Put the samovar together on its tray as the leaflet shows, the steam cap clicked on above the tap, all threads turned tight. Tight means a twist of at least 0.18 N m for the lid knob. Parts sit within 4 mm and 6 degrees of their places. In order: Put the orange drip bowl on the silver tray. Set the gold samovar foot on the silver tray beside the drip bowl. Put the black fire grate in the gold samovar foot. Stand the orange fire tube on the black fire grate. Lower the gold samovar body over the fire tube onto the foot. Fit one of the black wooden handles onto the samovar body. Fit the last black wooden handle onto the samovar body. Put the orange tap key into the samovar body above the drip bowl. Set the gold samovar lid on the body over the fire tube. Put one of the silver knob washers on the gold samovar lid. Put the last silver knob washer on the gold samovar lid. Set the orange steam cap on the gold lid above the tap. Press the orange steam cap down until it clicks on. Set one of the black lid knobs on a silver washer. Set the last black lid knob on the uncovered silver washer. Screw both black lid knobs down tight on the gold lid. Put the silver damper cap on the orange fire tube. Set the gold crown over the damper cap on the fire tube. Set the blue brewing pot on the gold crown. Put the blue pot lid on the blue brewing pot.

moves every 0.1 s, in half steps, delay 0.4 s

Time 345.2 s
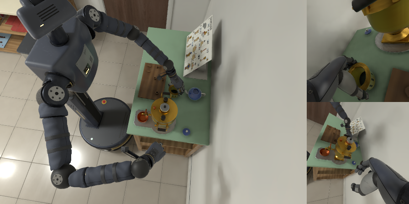C565 R504739295500600500563500578034t515522625i523571625m507571626r490540566l479539559e414702266 L545809419500600500431500572091t515509623i521402626m504403626r488406621l473405607e472735485

L499482498t500485503i499515500r500507500l500506502
L496452495t501482503
L496418489499498498500t501481503i500511500m500504499r500501500e507476529
L492394482500496500500r500501500
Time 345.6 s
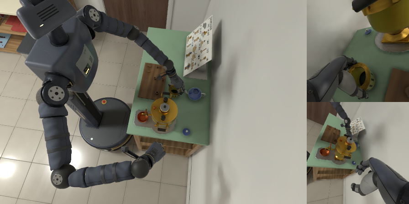C565 R504739295500600500563500578034t515522625i523571625m507571626r490540566l479539559e414702266 L545809418500600500431500572086t515506624i521405626m504406626r488407621l473407608e472735485

L488384475500496500500
L489382472500496500500
L489382472
L489382472500496500500t499483503i499512501m500505500
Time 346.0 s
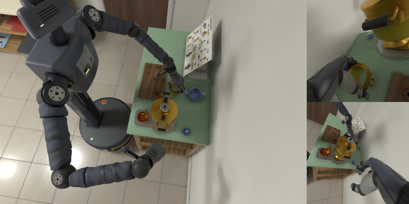C565 R504739295500600500563500578034t515522625i523571625m507571626r490540566l479539559e414702266 L545796417500600500430500571085t515507625i521406625m504407625r487409621l473414610e472732489

L489384474
L489382474501496502500
L486382471501496502500
L484386465500496500500e539460477
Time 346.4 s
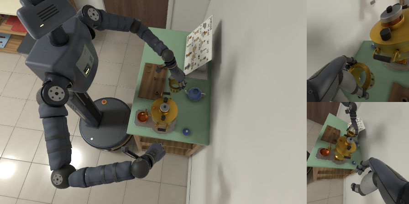C565 R504739295500600500563500578034t515522625i523571625m507571626r490540566l479539559e414702266 L542768410501600500428501569085t515507625i522406625m504407625r487409621l473414610e477725492

L477402449500496500500
L469428424
L460458404501496502500
L454482393
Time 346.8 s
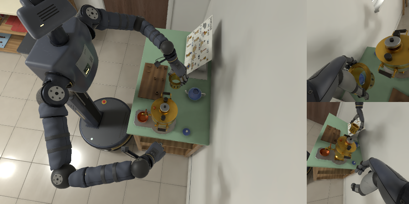C565 R504739295500600500563500578034t515522625i523571625m507571626r490540566l479539559e414702266 L539743404500600500425500567086t515507624i521406625m504407625r487409621l473414610e485717488

L451494390500496500500
L452498392
L459506408497498499500
L471522438
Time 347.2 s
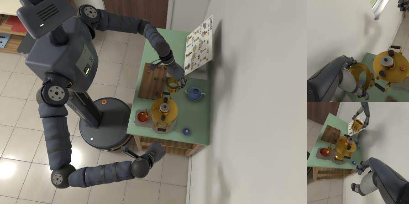C565 R504739295500600500563500578034t515522625i523571625m507571626r490540566l479539559e414702266 L531732385500600501424499565086t515507624i521406625m504407625r487409621l473414610e492715472

L485524467500498500500
L494514487t499483503r501502500
hold
L500500500
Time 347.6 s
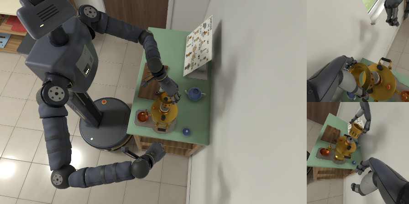C565 R504739295500600500563500578034t515522625i523571625m507571626r490540566l479539559e414702266 L522734365500600500422500563086t515507624i521406625m504407625r487409621l473414610e493717455

hold
Lt500484503
hold
hold
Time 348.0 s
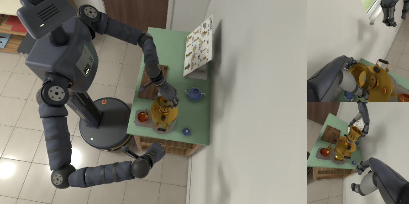C565 R504739295500600500563500578034t515522625i523571625m507571626r490540566l479539559e414702266 L521736363500600500422500563086t514507624i521406625m504407625r488409621l473414610e493718453

L500502500502500506500
L501508497506500511500
L501524497
L499542498e494512506
L498550501
L501544502
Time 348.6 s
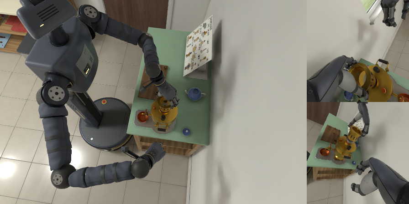C565 R504739295500600500563500578034t515522625i523571625m507571626r490540566l479539559e414702266 L521737363497600501422497563086t514507624i521406625m504407625r488409621l473414610e493717452

L501538502
L500530500
L498524501
L498520501
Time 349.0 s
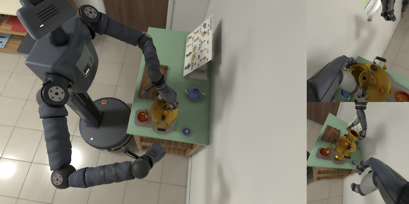C565 R504739295500600500563500578034t515522625i523571625m507571626r490540566l479539559e414702266 L521745363495600503422495563086t514507624i521406625m504407625r488409621l473413610e491721453

L500512500t501485503i498513501
hold
hold
hold
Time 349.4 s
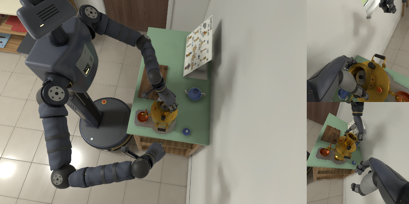C565 R504739295500600500563500578034t515522625i523571625m507571626r490540566l479539559e414702266 L521752363495600503422495563086t514507624i521406625m504407625r488409621l473413610e490723454

Lt500492502i500506501m500502500r500501500l500499500
Lt499500500i501500500m500499500r500499500l500501500
Lt500501500i500499500m500498500r500498500l500499500
Lt500502499i500497500m500497500r500497500l500497499
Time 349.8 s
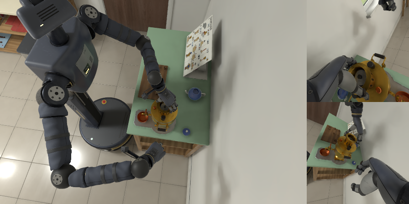C565 R504739295500600500563500578034t515522625i523571625m507571626r490540566l479539559e414702266 L521753363495600503422495563086t515508624i521406625m504407625r488410621l473413610e490723454

Lt500503499i499496500m500496500r500496500l500495499
Lt500507496i500490499m500488500r500488500l499489496
Lt500508495i500488497m500487498r500483499l499484492
Lt500504498l499485492
Lt500500501m500495499
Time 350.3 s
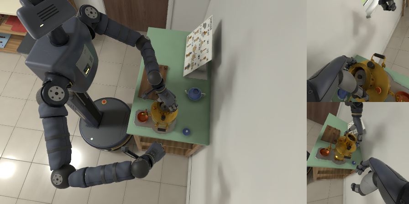C565 R504739295500600500563500578034t515522625i523571625m507571626r490540566l479539559e414702266 L521753363495600503422495563091t515510624i521403625m504405625r487407621l473411609e490723454

Li500499500
Lt500498501l499494496
hold
hold
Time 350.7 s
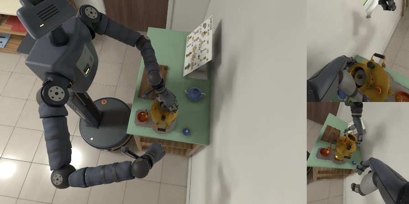C565 R504739295500600500563500578034t515522625i523571625m507571626r490540566l479539559e414702266 L521753363495600503422495563096t515517620i521391622m504392623r487391621l473398603e489723454

hold
L499482504
L499454511
L497440535
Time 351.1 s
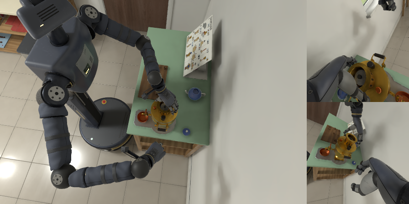C565 R504739295500600500563500578034t515522625i523571625m507571626r490540566l479539559e414702266 L521753363495600503422495563096t515515622i521391623m504390624r487390620l472394601e489723454

L494446571499498498500
L492460599
L492472610497498499500e487490601
L490484613
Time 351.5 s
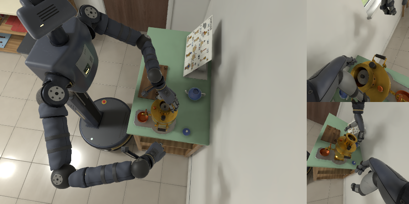C565 R504739295500600500563500578034t515522625i523571625m507571626r490540566l479539559e414702266 L521747364495600502422495563096t515515622i521391623m504390624r487390620l472394601e490722454

L490494611499498498500l499497498
L491508608
L492522606
L491538602499498498500
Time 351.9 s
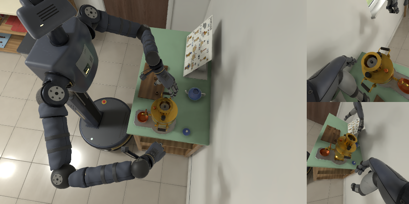C565 R504739295500600500563500578034t515522625i523571625m507571626r490540566l479539559e414702266 L520739385497600501421497561096t515515621i521391623m504390624r487390620l472394601e490720471

L491554595
L493558580499498498500
L495550563
L496534539
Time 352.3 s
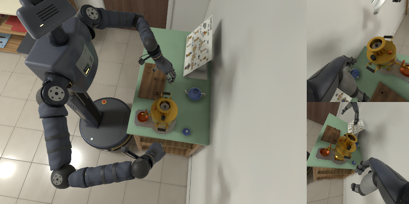C565 R504739295500600500563500578034t515522625i523571625m507571626r490540566l479539559e414702266 L518743411499600500420499560096t515515621i521391623m504390624r487390620l472393600e476718500

L499516517
hold
hold
hold
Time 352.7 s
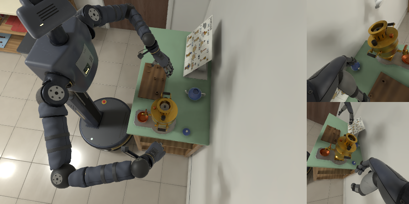C565 R504739295500600500563500578034t515522625i523571625m507571626r490540566l479539559e414702266 L517753425500600500420500560096t515515621i521391623m504390624r487390620l472393600e466716512

R500502500 L500502500
R500508500e499508498 L500508500e503506501
R500520500e499518498 L500520500e503518501
R500530500e499532498 L500530500e501530502
R500540500e500540500 L500540500e498540501
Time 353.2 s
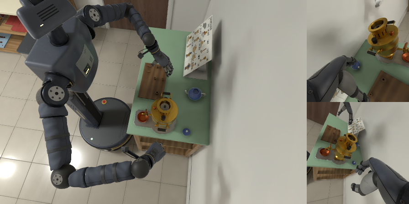C565 R504739295500600500563500578034t515522625i523571625m507571626r490540566l479539559e414702266 L517754426500600500420500560096t515515621i521391623m504390624r487390620l472393600e464715513

R501550502e498544501 L500550500e498544501
R501550502e498544501 L500552500e498544501
R500548500e498544501 L500548500e498544501
R500544500e498542501 L500542500e498542501
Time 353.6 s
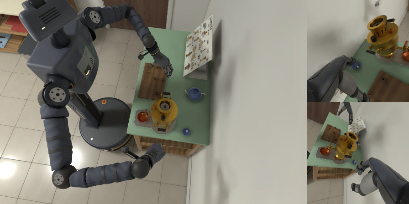C565 R504743295500600500563500578034t515522625i523571625m507571626r490540566l479539559e414705266 L517758426500600500420500560096t515515621i521391623m504390624r487390620l472393600e464719514

R498538501e500540500 L500536500e500540500
R498538501e500540500 L500538500e500540500
R500538500e500540500 L498538501e500540500
R500540500e500540500 L498540501e500540500
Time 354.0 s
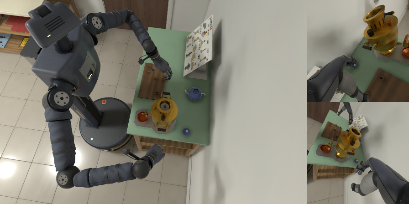C565 R504755295500600500563500578034t515522625i523571625m507571626r490540566l479539559e414717266 L517770426500600500420500560096t515515621i521391623m504390624r487390620l472393600e464731514

R500538500e500540500 L500538500e500540500
R500540500e500540500 L500540500e500540500
R500538500e500538500 L500538500e500538500
R500536500e500536500 L500536500e500536500
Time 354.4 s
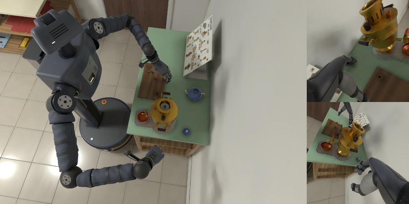C565 R504763295500600500563500578034t515522625i523571625m507571626r490540566l479539559e414726266 L517778426500600500420500560096t515515621i521391623m504390624r487390620l472393600e464740514

R500536500e500536500 L500536500e500536500
R500538500e500538500 L500538500e500538500
R500538500e500538500 L500538500e500538500
R500534500e500536500 L500536500e501536502
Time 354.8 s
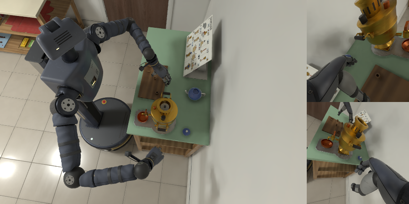C565 R504772295500600500563500578034t515522625i523571625m507571626r490540566l479539559e414734266 L517787426500600500420500560096t515515621i521391623m504390624r487390620l472393600e464748514

R500536500e500538500 L500536500e501538502
R498538501e500540500 L500538500e500540500
R498536501e500538500 L500536500e500538500
R500530500e500534500 L500530500e503534501
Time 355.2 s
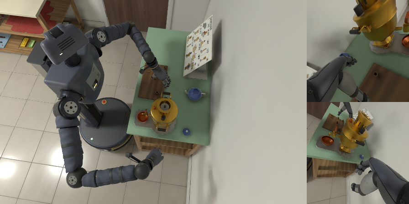C565 R504780295500600500563500578034t515522625i523571625m507571626r490540566l479539559e414743266 L517795426500600500420500560096t515515621i521391623m504390624r487390620l472393600e464756514

R500520500e502528499 L500518500e503528501
R500508500 L498508501
hold
hold
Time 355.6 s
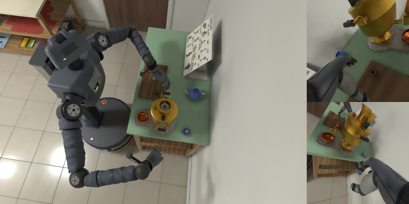C565 R504787295500600500563500578034t515522625i523571625m507571626r490540566l479539559e414749266 L517802426500600500420500560096t515515621i521391623m504390624r487390620l472393600e464762514

L500502500
hold
R500498500 L504500499500498500500t500503498i500497498m500497498r500497498l500496497
R491472499500502500500 L534496495500486500500
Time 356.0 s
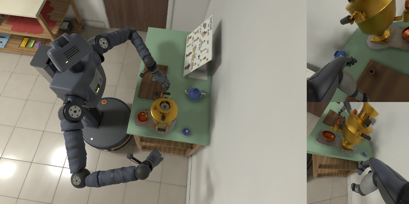C565 R504790295500600500563500578034t515522625i523571625m507571626r490540566l479539559e414753266 L517805426500600500420500560096t515515621i521391623m504390624r487390620l472393600e464766514

R484442497499506498500 L572492487500468500500t500503498i500497498r500497498
R479418494500508500500 L601488482500456500500
R474404492500510500500 L617484479499448498500
R472396492500510500500 L623482477499446498500
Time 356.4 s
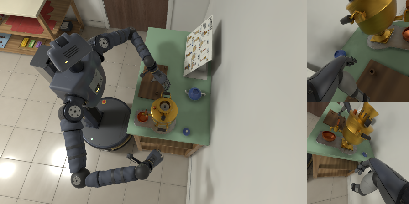C565 R503787295500600500563500578034t515522625i523571625m507571626r490540566l479539559e413752266 L520804426500600500417500556096t515517620i521389621m504388622r487388619l472391599e466767512

R471396495500510500500 L623482477501446497500
R473398494501510502500 L623484479501446497500e567486396
R473402494501510502500 L622484479502444499500e564474393
R477418495500510500500 L617484479501448497500e556466389
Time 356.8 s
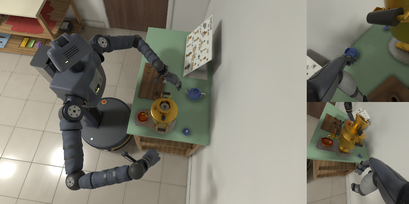C565 R498767294501600500568500573034t515522625i523571625m507571626r490540566l479539559e410744264 L543801421499600499403500523096t515518619i521388620m504387622r487386618l472391599e478772494

R484436495500508500500 L611484479499450498500e549456385
R488460496 L589498483499460498500e535458400
R496484499 L560520489501474497500
L534526495501486497500
